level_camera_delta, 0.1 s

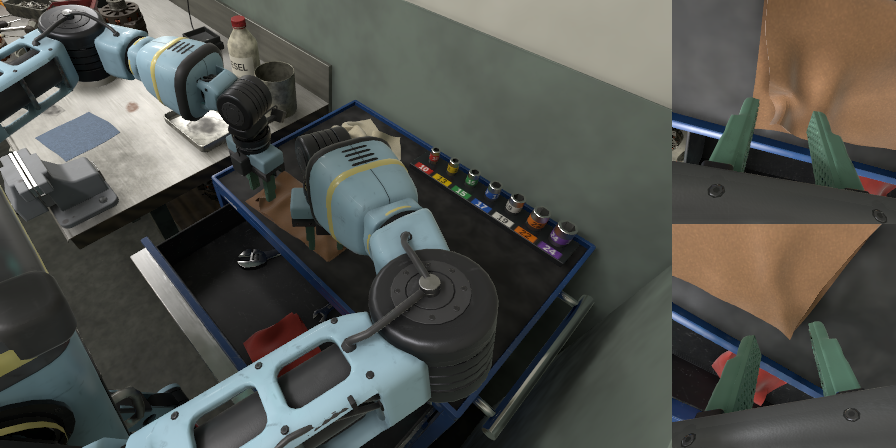R -11 573 421, 0 100 0, 100 0 3, 40. L -147 583 565, 0 100 1, 74 0 -67, 40. Base. Camera 761, 1 78 63, 100 -1 0

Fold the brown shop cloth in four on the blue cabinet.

R506474500502500501500 L499481501500500500500 B500500500
